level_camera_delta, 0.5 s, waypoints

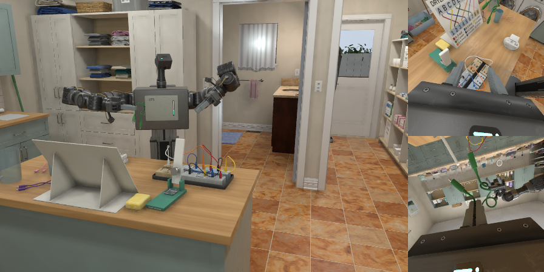R -341 265 1569, 97 8 -24, 24 -1 97, 3. L -32 279 1591, -76 63 -16, -14 9 99, 54. Base. Camera 631, 0 25 97, 100 0 0

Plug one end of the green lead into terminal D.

R660500500500489500501 L499500500 B500500500
